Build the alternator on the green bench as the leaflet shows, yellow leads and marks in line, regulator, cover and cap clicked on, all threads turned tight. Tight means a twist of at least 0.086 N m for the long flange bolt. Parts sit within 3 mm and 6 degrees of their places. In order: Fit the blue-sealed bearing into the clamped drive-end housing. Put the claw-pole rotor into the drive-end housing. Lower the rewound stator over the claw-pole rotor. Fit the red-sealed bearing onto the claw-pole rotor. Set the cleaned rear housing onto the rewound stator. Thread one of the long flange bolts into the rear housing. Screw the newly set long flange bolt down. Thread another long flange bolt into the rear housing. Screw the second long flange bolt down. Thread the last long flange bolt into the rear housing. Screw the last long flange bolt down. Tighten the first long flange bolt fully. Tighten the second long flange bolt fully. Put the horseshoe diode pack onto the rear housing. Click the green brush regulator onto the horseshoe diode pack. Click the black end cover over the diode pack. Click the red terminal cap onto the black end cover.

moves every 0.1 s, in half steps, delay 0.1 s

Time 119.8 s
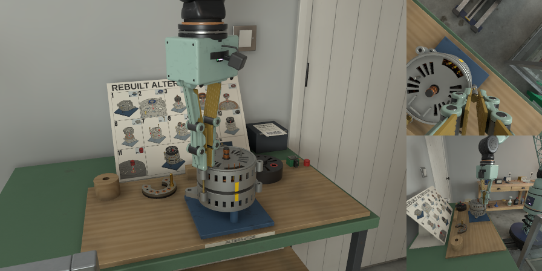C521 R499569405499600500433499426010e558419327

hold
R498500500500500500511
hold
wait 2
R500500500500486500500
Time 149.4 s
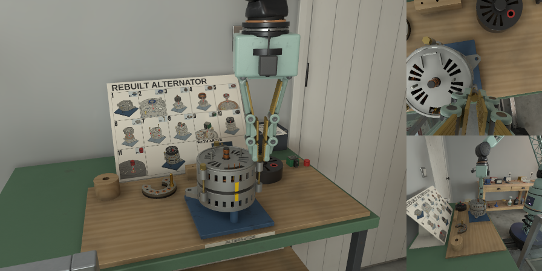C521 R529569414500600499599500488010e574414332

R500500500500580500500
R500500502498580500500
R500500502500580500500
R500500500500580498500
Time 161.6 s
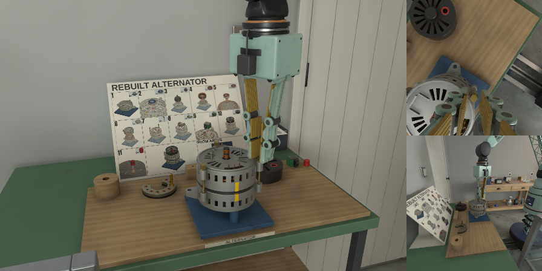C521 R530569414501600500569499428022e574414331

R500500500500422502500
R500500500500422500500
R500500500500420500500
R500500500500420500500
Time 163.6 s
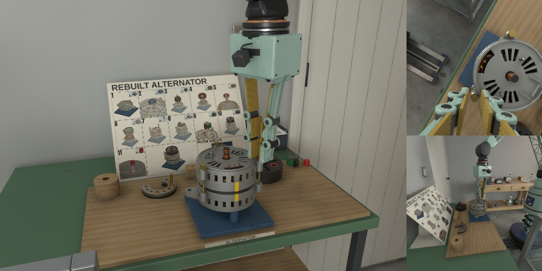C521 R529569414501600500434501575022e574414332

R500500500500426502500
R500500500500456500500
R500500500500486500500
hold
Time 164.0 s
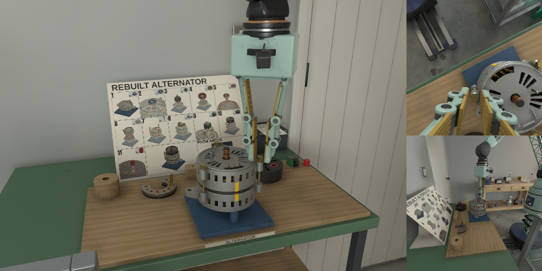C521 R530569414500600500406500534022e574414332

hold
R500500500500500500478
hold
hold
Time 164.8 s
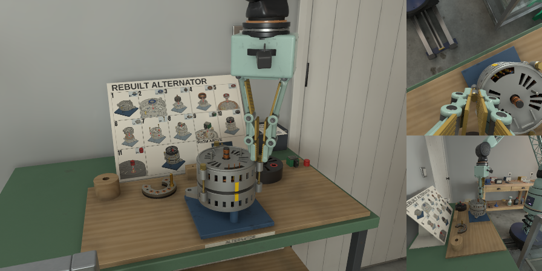C521 R529569414500600500406500533010e574414332

R500498500500536500500
R500500500500566500500
R500500500500578498500
R500500500500578498500
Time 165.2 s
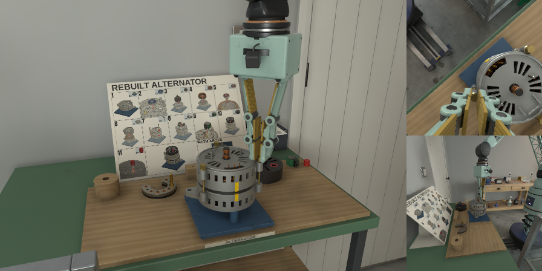C521 R529569414500600500422500563010e575414332

R500498498500580500500
R500500498500580500500
R500500500500580500500
R500500500500580500500
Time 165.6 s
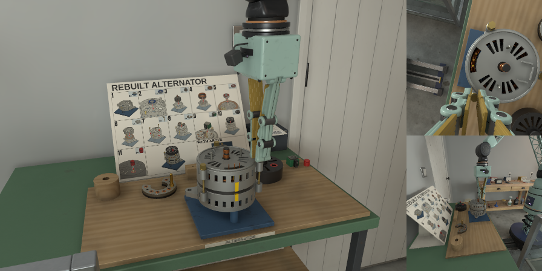C521 R529570414500600500473500596010e574414332

R500500500500580500500
R500500500500580500500
R500500500500580500500
R500500500500580500500
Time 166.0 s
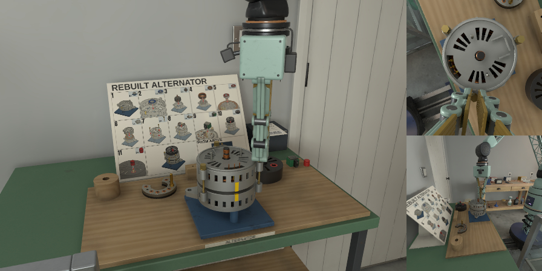C521 R529570414500600500534500594010e574414332

R500500498500578500500
R500500498500580500500
R500500500500580498500
R500500500500580498500
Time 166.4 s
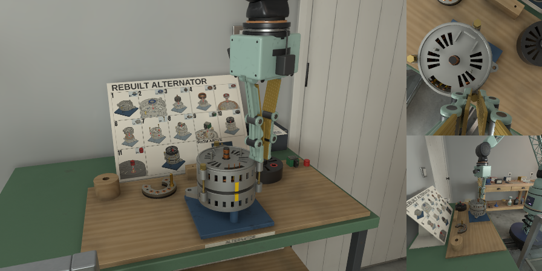C521 R529570414500600500583500556010e575414332

R500500500500580500500
R500500498500580502500
R500500498500580500500
R500500500500580500500
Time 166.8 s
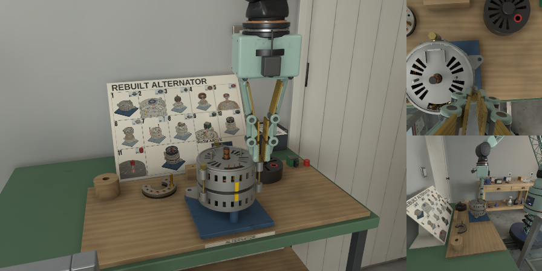C521 R529570414500600500600500498010e574414332

R500498500500580500500
R500500500500580500500
R500500498500580500500
R500500500500578500500
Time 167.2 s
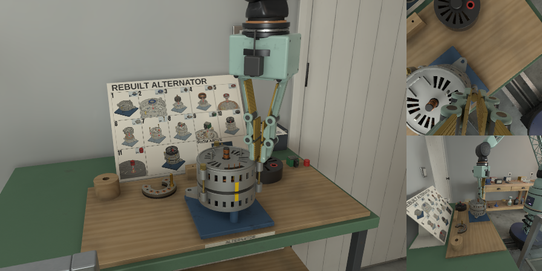C521 R529570414500600500580500440010e574414332

R500500500500578500500
R500498500500580500500
R500500500500580500500
R500500500500580500500
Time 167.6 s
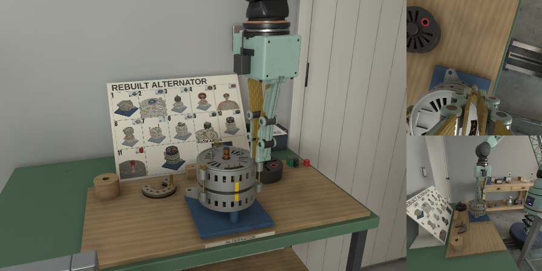C521 R529570414500600500531500405010e574414332

R500500500500580498500
R500500500500580498500
R500498498500580500500
R500500498500580502500
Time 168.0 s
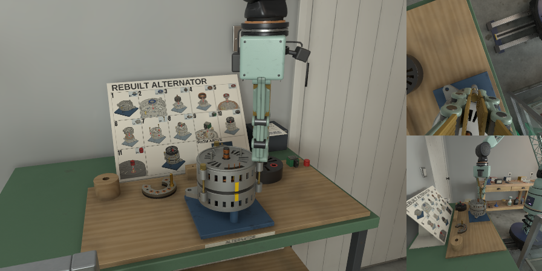C521 R529570414501600500470500405010e574414332

R500500500500580500500
R500500500500570498500
R500500500500538500500
hold
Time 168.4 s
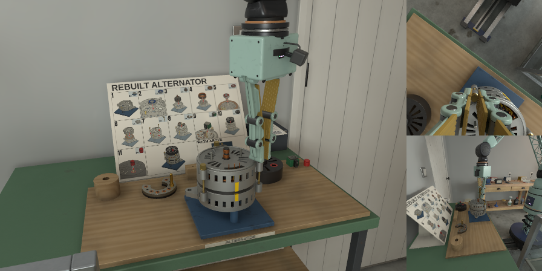C521 R529570414501600500425500434010e574414332

R500500500500500500500
hold
hold
R500500498500500500511
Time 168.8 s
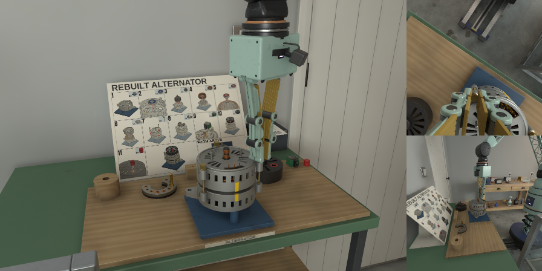C521 R529570414500600500424500435010e574414332

hold
hold
hold
R500500502500490500500
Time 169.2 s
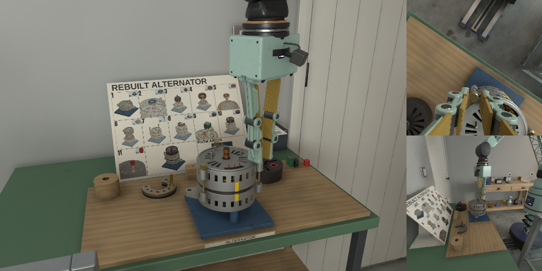C521 R530570414501600500424500435022e574414332

R500498502500460500500
R500500500500432500500
R500500498500420502500
R500500500500418502500
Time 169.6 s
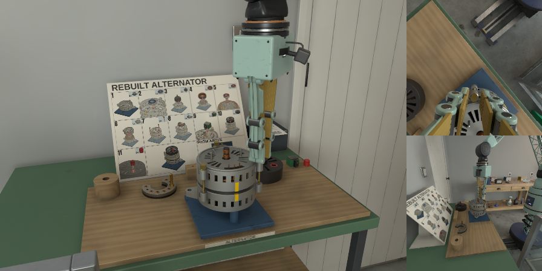C521 R529570414501600500452500412022e574414332

R500500500500420500500
R500500500500420500500
R500500500500420500500
R500500500500420500500
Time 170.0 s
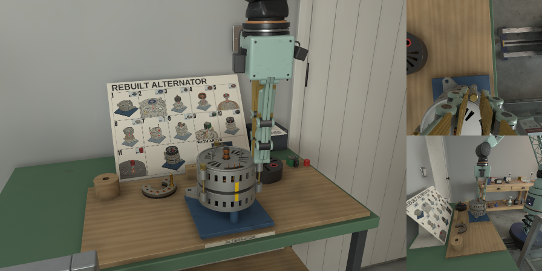C521 R530570414500600500513500401022e574414331

R500500500500420500500
R500500500500422500500
R500500500498420500500
R500500500498420500500
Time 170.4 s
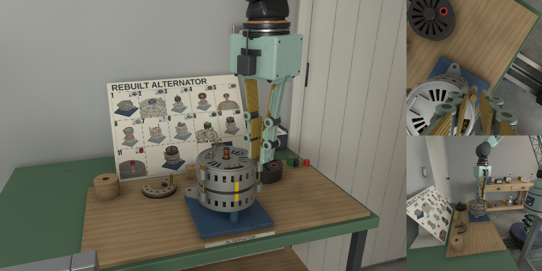C521 R530570414500600500568500426022e574413331

R500500502500420500500
R500500500500420502500
R500500500500420502500
R502500500500420500500
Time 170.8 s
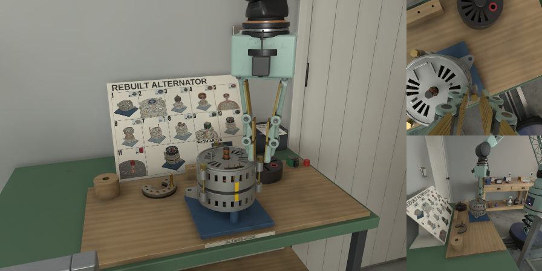C521 R529570414500600500598500480022e574414332

R500500500500422500500
R498500500500422500500
R500500500500420500500
R500500498500420500500
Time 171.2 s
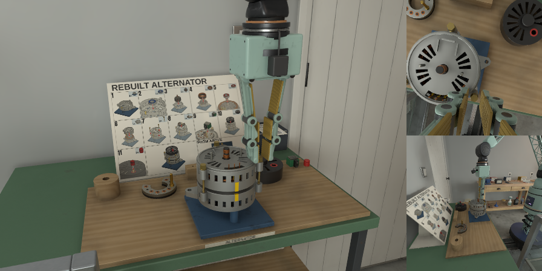C521 R529570414500600500592500540022e574414332

R500500500500420500500
R500500500500420500500
R500500500500420500500
R500500500500420500500
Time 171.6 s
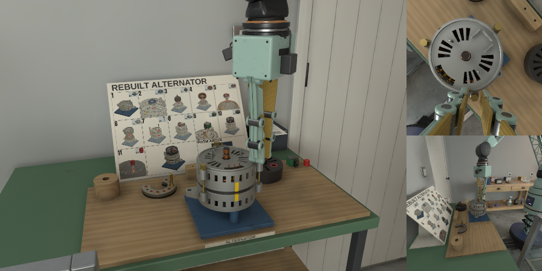C521 R530570414500600500551500586022e574414331

R500500500500420500500
R500500500500420500500
R500500500500422500500
R500500500498422500500
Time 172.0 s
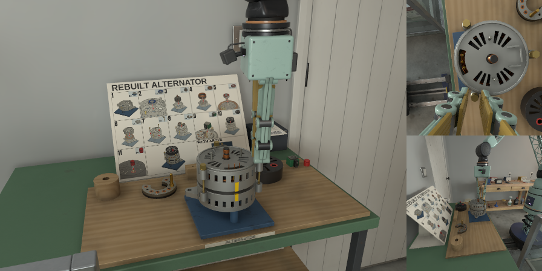C521 R530570414500600500492500600022e574414331

R500500500498420500500
R500500500500420502500
R500500500500420502500
R500500500500420500500
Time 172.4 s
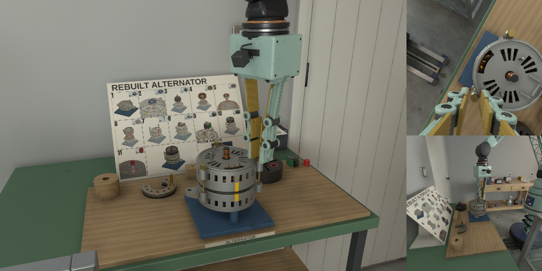C521 R530569414500600500436500576022e574414332

R500502500500420500500
R500500500500436500500
R500500500500468500500
R500500500
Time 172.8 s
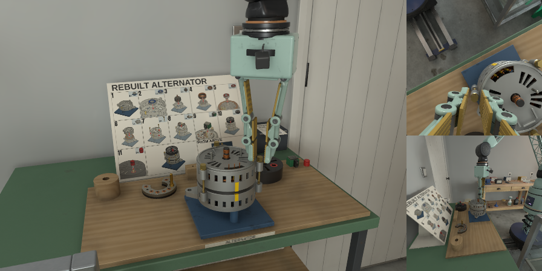C521 R530570414501600500406501534022e574414332

hold
hold
R500500500500502500478
hold
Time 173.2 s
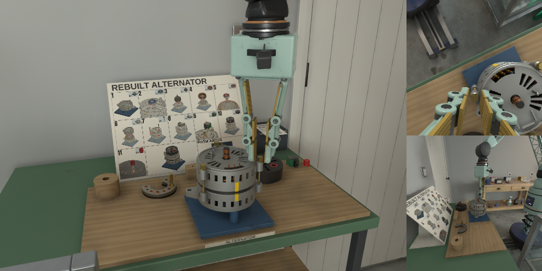C521 R530570414501600500406501533022e574414332

hold
hold
hold
hold
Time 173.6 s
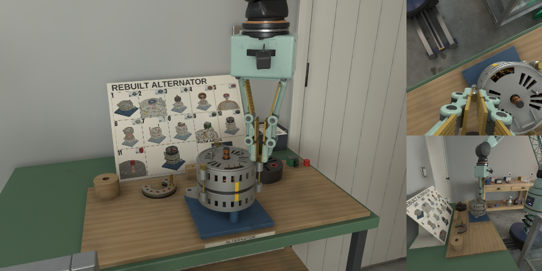C521 R529570414500600500406500534010e574414332

R500500500500516500500
R500500500500548500500
R500500500500572500500
R500500498500580500500
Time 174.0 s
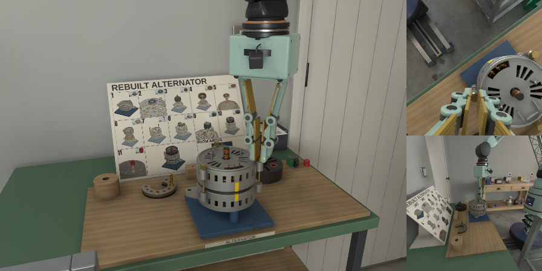C521 R529570414500600500417500556010e574414332

R500500498500580500500
R500500500500578500500
R500500500500578500500
R500500498500580500500
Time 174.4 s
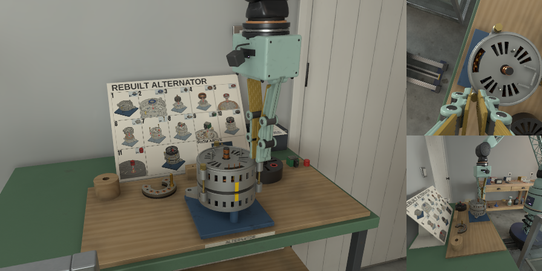C521 R529570414500600500464500593010e574414332

R500500498500580498500
R500500498500580498500
R500500498500580500500
R500500498500580502500
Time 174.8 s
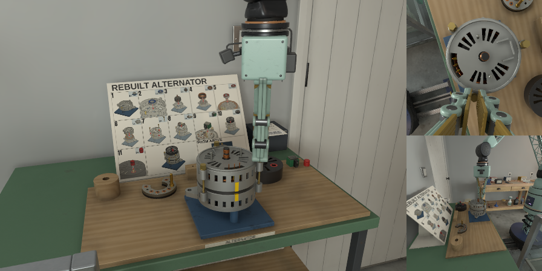C521 R529570414501600500525500597010e574414331

R500500498500580500500
R500500498498580500500
R500500498498580500500
R500500498498580500500
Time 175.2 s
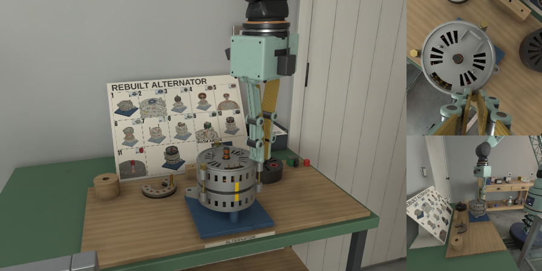C521 R529570414500600500577500564010e574414331

R500500498500580500500
R500500498500580500500
R500500498500580500500
R500500498498580500500
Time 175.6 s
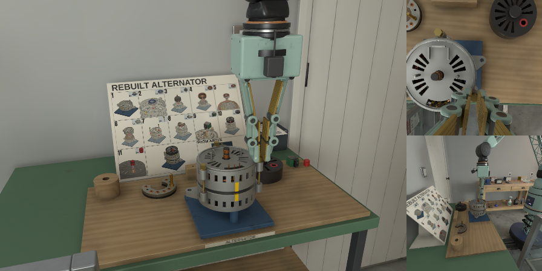C521 R529570414500600500600500507010e574414332

R500500498498580500500
R500500498500580500500
R500500498500580500500
R500500498500580500500
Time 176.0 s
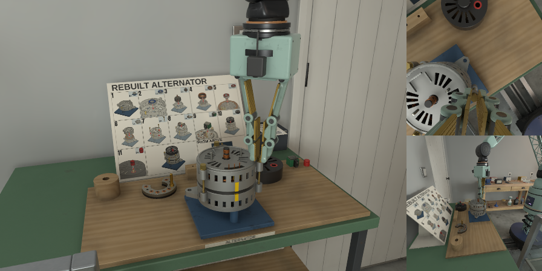C521 R529570414500600500585500448010e574414332

R500500498498580500500
R500500498498580500500
R500500498498580500500
R500500498500580500500
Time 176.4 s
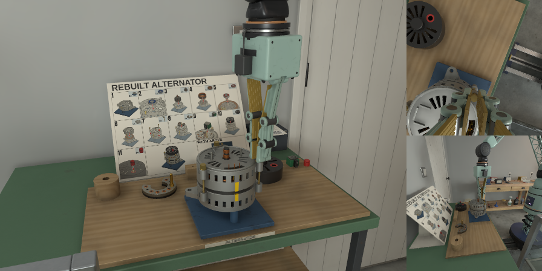C521 R529570414500600500539500408010e574414332

R500500498500580498500
R500500498500580498500
R500500500498580500500
R500500500500582502500
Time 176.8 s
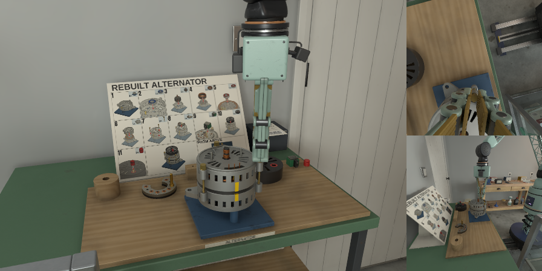C521 R529570414501600500479500402010e574414331

R500500498500578500500
R500500498502550500500
R500500500500518500500
hold
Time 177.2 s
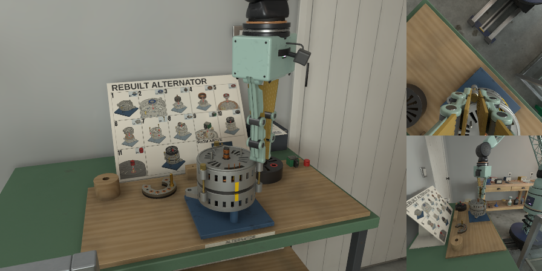C521 R530570414500600500438500421011e574413331

hold
R500500500500500500512
hold
hold
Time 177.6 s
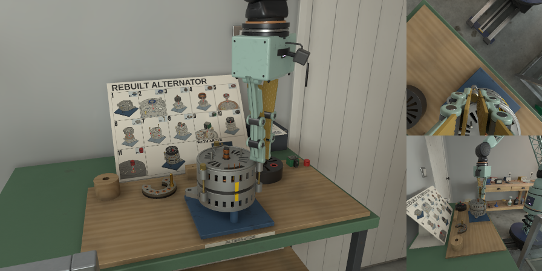C521 R530570414501600499438500422011e574414332

hold
hold
hold
R500494500500498500500
R500484500500492500500
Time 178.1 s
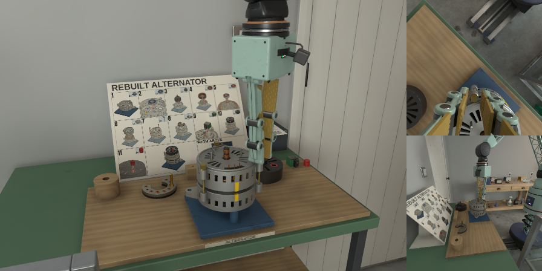C521 R530570414500600499438500422024e574414332

R498476500500476500500
R498476501500450500500
R497480503500430500500
R494480507500422500500
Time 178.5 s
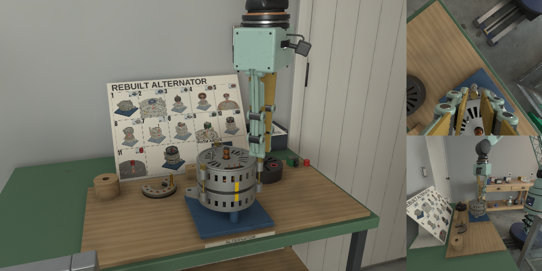C521 R529566414501600500455500411024e575412330

R492480508500422502500
R489482510498422500500
R489484510498422500500
R487488513500422500500
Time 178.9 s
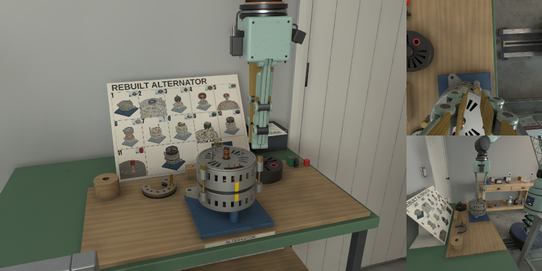C521 R528561415500600500514500401024e575412330

R489488514500420502500
R486492515500420502500
R486494515500422500500
R484494515500422500500
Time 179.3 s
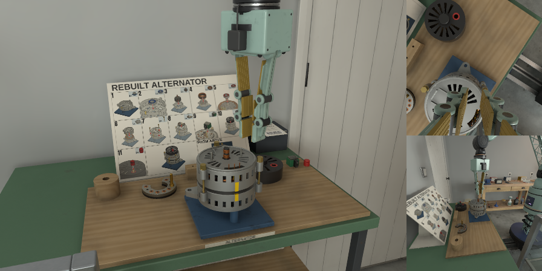C521 R525559418500600499569499427024e574413331

R484496517502422500500
R486498515500422500500
R484498515500422502500
R484500517500420502500
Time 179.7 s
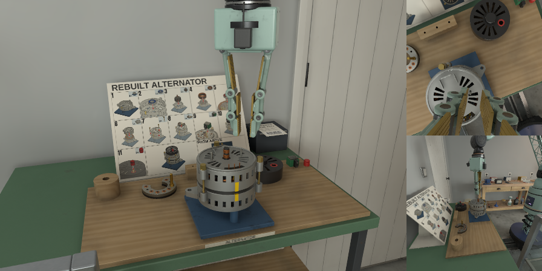C521 R522558422501600499598499479024e572416333

R484500517501420502500
R484502517502422500500
R486502515500422500500
R484502517500422500500
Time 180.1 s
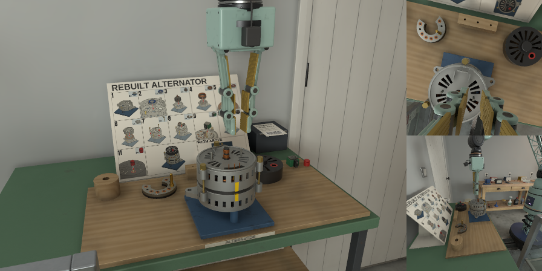C521 R518557425500600500592500539024e570419335

R484502517501422502500
R484504515501422502500
R484506515500420500500
R484508515500420500500
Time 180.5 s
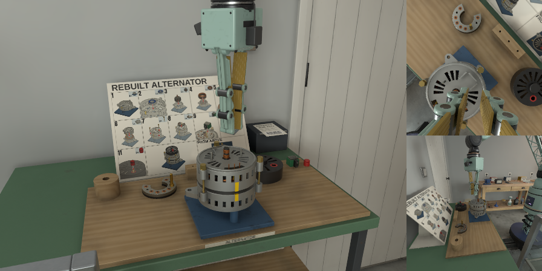C521 R515558429500600499553500585024e568423337

R484508515501422502500
R486508515501422502500
R484510515502422500500
R484510515502422500500
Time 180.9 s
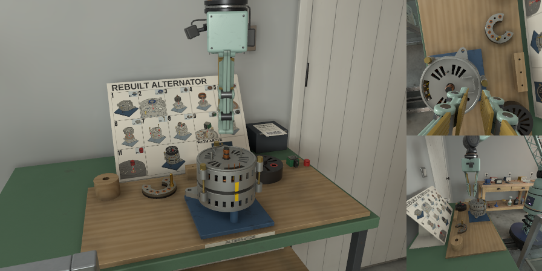C521 R511560432500600499494501600024e566427340

R487510513500422500500
R489514512500420502500
R489518512500422502500
R492516508502428500500
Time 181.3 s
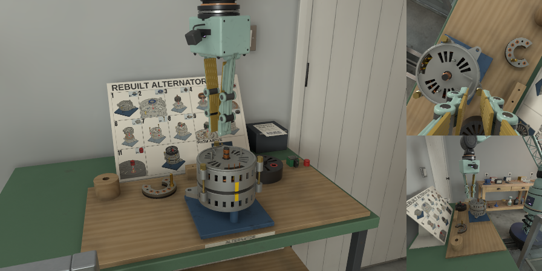C521 R508562435501600499438501578024e563432343

R492516506502434500500
R497514503501446502500
R499510504501462502500
R500506500500480500500
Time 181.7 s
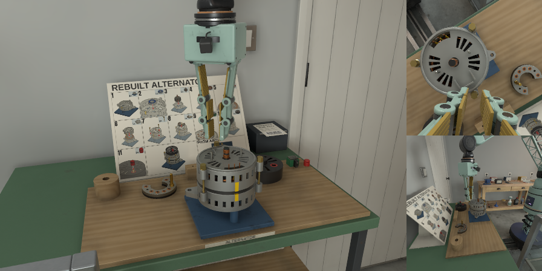C521 R507566437500600500408501539024e562434344

R498502500500494500500
R500500500
hold
hold
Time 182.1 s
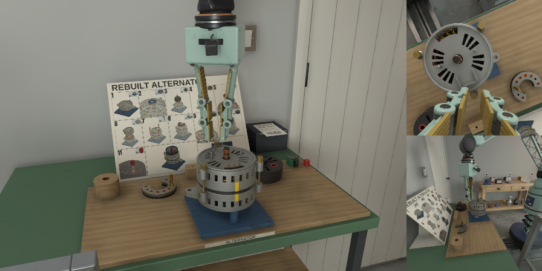C521 R507566437500600500405500530024e562435344

R500506500
R502512499
R500516498
R500516500
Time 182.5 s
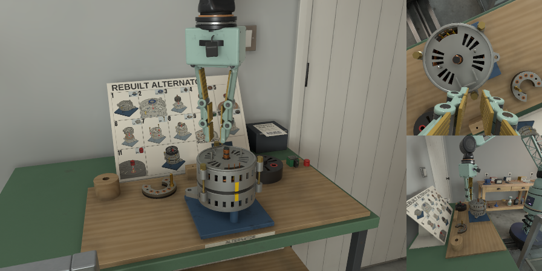C521 R507568437500600500405500530024e562435344

R500510500
hold
hold
R500502500502500500476
